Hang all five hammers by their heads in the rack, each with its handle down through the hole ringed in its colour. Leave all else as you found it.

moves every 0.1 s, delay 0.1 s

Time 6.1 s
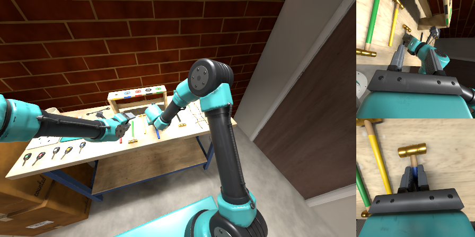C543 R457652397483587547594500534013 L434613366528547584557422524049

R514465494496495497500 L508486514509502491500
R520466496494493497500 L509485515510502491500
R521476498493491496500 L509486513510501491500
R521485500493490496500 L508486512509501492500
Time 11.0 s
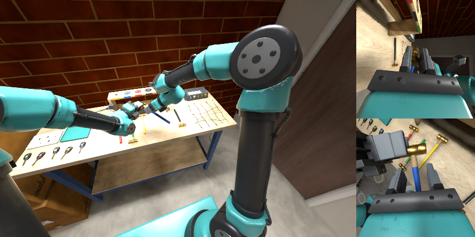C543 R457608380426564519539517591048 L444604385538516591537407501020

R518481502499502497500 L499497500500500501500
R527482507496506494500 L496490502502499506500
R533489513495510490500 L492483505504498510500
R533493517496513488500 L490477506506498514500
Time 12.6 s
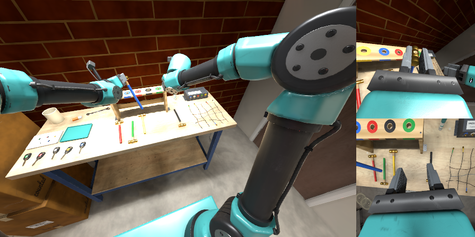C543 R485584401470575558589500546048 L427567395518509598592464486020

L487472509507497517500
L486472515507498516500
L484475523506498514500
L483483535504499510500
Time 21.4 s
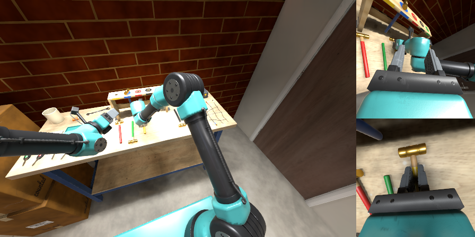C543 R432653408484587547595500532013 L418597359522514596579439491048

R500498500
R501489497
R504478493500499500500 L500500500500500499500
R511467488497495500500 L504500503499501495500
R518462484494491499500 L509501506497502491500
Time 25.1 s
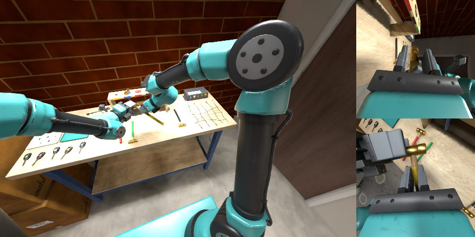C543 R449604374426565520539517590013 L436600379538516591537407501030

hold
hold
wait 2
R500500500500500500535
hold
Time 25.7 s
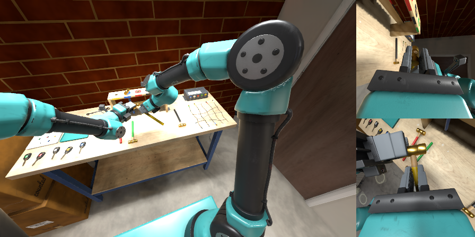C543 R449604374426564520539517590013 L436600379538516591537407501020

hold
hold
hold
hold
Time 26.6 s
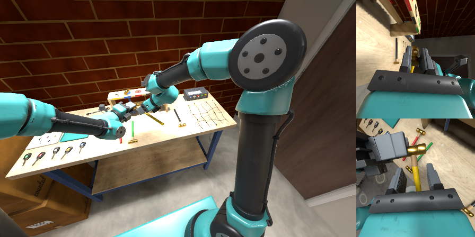C543 R450603374426565519539517590048 L436600379538516591537407501020

R525485510496507492500 L494490503503499506500
R527492516495511489500 L489483505504498511500
R524497520495513488500 L485478507505497515500
R521497522497515489500 L483474508506497517500
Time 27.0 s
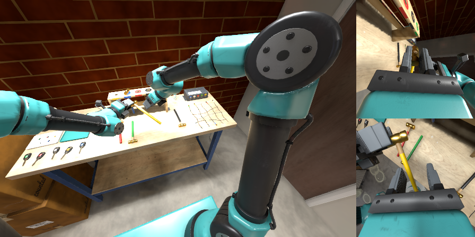C543 R460597379437574523551517584048 L433595381534517592548412498020

R518495523500517490500 L482475509506497517500
R515491522502518492500 L482474509506496517500
R510487522504518494500 L483474509506496517500
R507484521506518495500 L483474508506496517500
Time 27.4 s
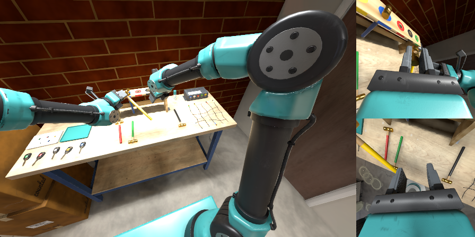C543 R468594389455582536572509569048 L425584385525516595569428493020

R504482519508518498500 L482474508506496517500
R501482516508516500500 L483474508506497518500
R499484512508512502500 L483474509506497518500
R498488507506508502500 L482474509507496517500
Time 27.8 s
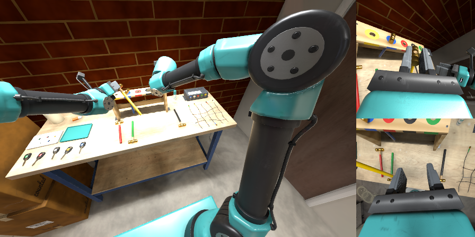C543 R469586396468578554587501550048 L418573388517513598586450492020

R499494503503504501500 L483473509507496517500
L483474508506497517500
L483474508506497517500
L482474511506496517500
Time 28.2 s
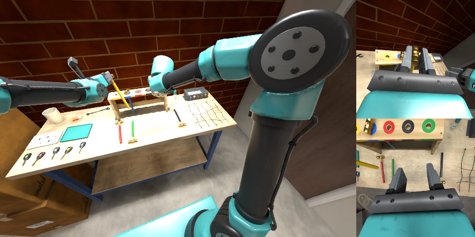C543 R468584398470575558589500545048 L410562392510507599596475492020

L480474517506496517500
L479477526505497514500
L480485538503498509500
L483492542502499504500
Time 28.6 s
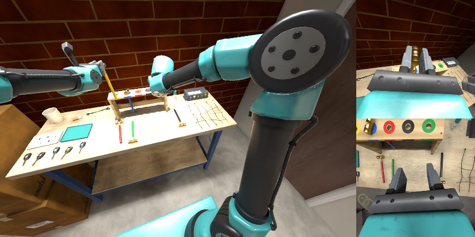C543 R468584398470575558589500545048 L402552401504501600600498496020

L486497538
L491499526
L496500513
hold
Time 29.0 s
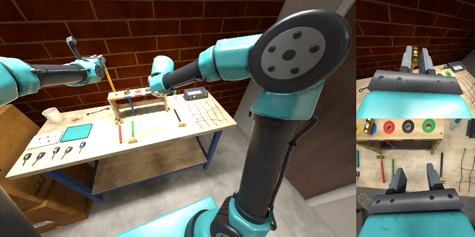C543 R468584398470575558589500545048 L397551416504500600600500496020

hold
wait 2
L501504500
L501508500
L500510501
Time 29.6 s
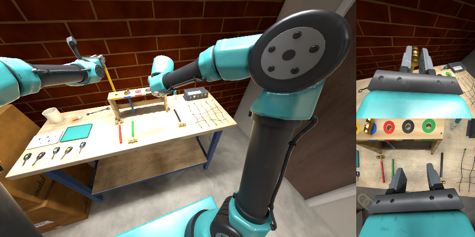C543 R468584398470575558589500545048 L397551416503500600600500497020

L499509501
L500509500
L500509500
L500510500
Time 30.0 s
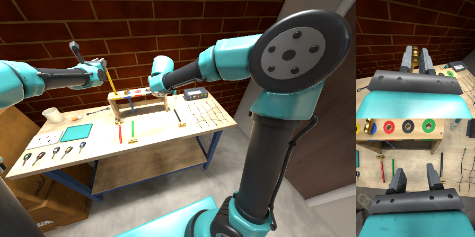C543 R468584398470575558589500545048 L397555416504500600600500496020

L500509500
L500505500
hold
hold
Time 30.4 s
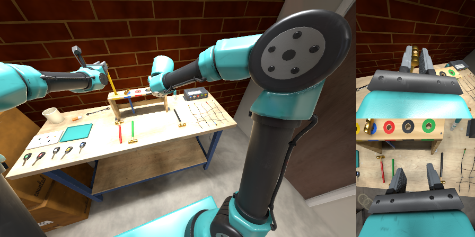C543 R468584398470575558589500545048 L397559416503500600600500497020

hold
L500510500
L500522500
L500533500
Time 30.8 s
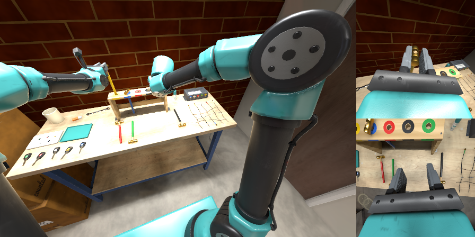C543 R468584398470575558589500545048 L397562416503500600600500497020

L500538500
L500542501
L500541501
L500541500
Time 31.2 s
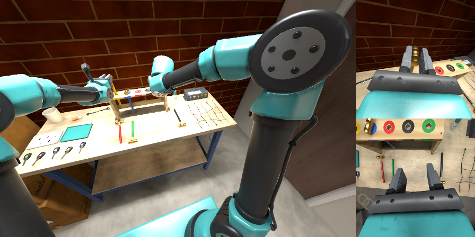C543 R468584398470575558589500545048 L397579416504500600600500496020

L500541500
L500537501
L500533501
L500524500
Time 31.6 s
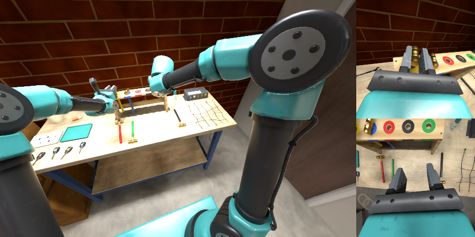C543 R468584398470575558589500545048 L397595416504500600600499496020

L500517500
L500508500
L500503500
hold
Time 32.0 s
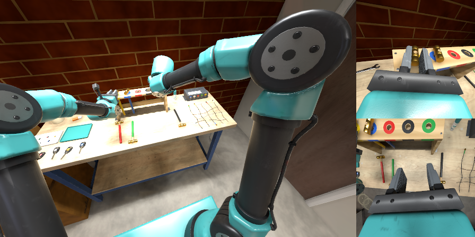C543 R468584398470575558589500545048 L397602416504500600600499496020

hold
L500500500500500500514
hold
hold
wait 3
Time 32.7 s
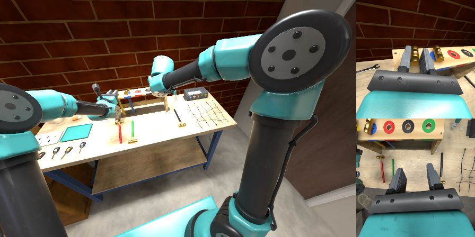C543 R468584398470575558589500545048 L397602416503500600600500497028

hold
hold
L500499496
L500498489
L499496483
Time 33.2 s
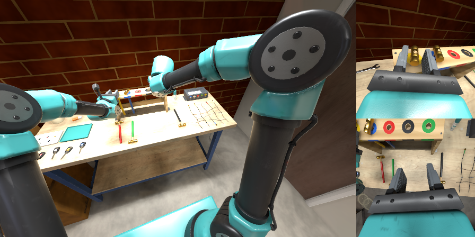C543 R468584398470575558589500545048 L397602415504500600600499496034

L499495481
L499496485
hold
hold
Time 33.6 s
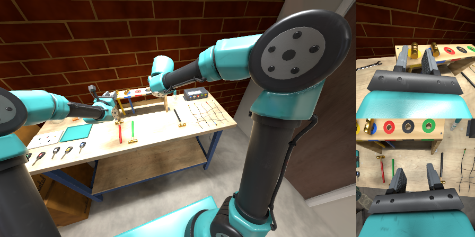C543 R468584398470575558589500545048 L396600409503500600600499497034

hold
R509513502499501499500 L500496490500500500514
R517527504498502499500 L501493479
R524538505496503499500 L507492470502500498500
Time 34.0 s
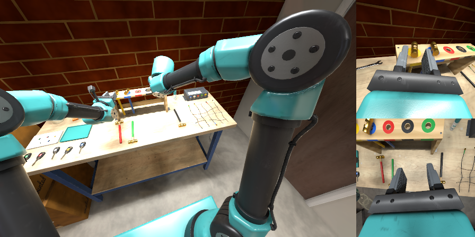C543 R470586398471576558589500545048 L396599406503500600600499497036

R527544506496503498500 L516494466504499494500
R530547507496503498500 L528498469506498490500
R530548507495504498500 L537503475508498487500
R529548507495504498500 L541505478509498486500
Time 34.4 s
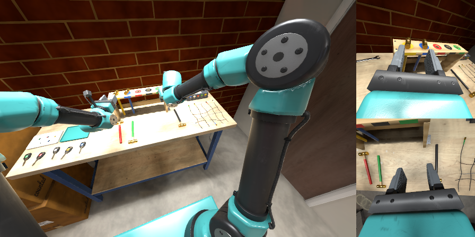C543 R481604401475580555591500541048 L403597393502494600600491498048

R529547506496503498500 L541505478509497486500
R529546506496503498500 L541505479508497486500
R529546506495503498500 L540506479508498486500
R525540506496503499500 L534505482508498488500
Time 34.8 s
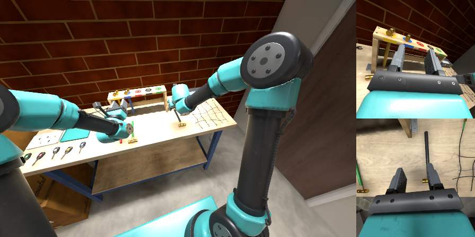C543 R494625403480584551593500536048 L420599383495482598596471500048

R520531504497503499500 L526503486506498491500
R512518502 L515502492504499495500
R504506500 L505501497
hold
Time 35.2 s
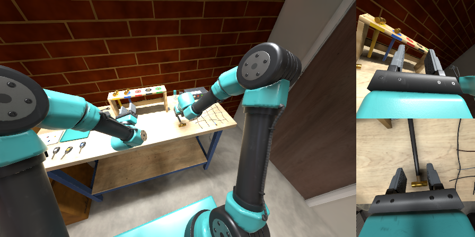C543 R502638405483587547595500533048 L431600377490475596591459499048

R500500500
R500501501
R499510502
R497521504
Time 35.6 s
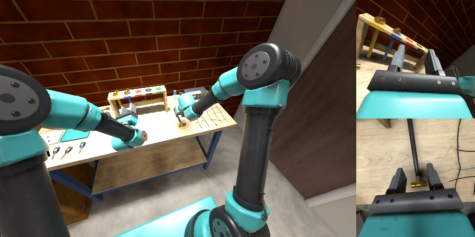C543 R502639405484587547595500533048 L432600377490474596591459498048

R496528506
R496529507
R498525506
R498517505
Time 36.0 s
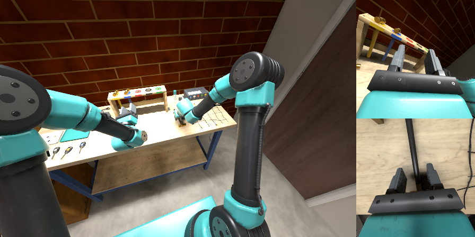C543 R501651408484587547595500533048 L431600377490474596591459498048

R499509502
hold
hold
R500500500500500500460
R500501500500500500460
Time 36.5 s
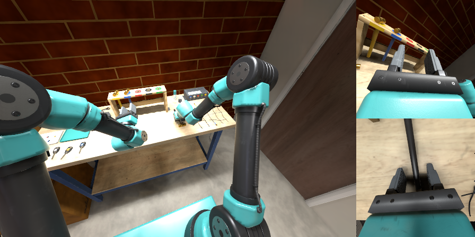C543 R500654409484587547595500533048 L432600377490474596591459498048

R500501500500500500460
R500501500500500500460
hold
hold
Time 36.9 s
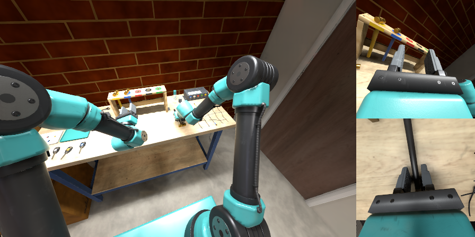C543 R501654409484587547595500532021 L432600377490474596591459498048

hold
hold
R500499500
R501492498
R501483496
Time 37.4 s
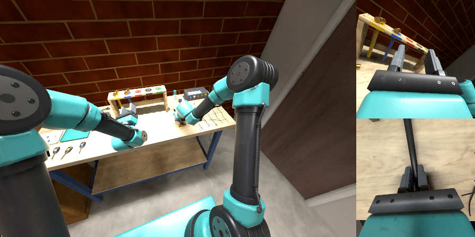C543 R500654408484587547595500533013 L432600377490474596591459498048

R501471492499502501500
R499465489498505502500
R494470489496510505500
R489481490494513507500
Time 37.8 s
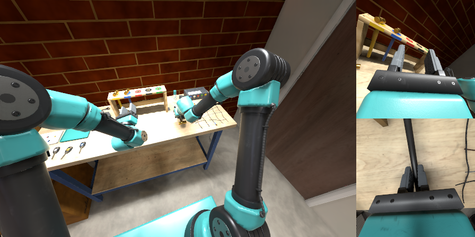C543 R501643406483587547596502529013 L431600377490474596591459498048

R487486492494515507500
R486487493494516507500
R486488493494515508500
R486488492494515508500
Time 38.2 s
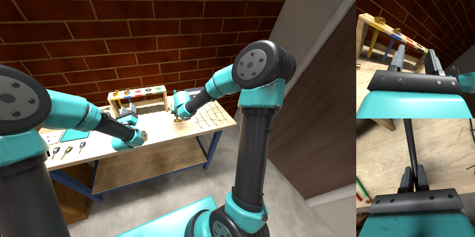C543 R495636402484589543599514508013 L432600377490474596591459498048

R486487492494515508500
R486487492494515508500
R486488492494515508500
R486488493494515508500 L502500499
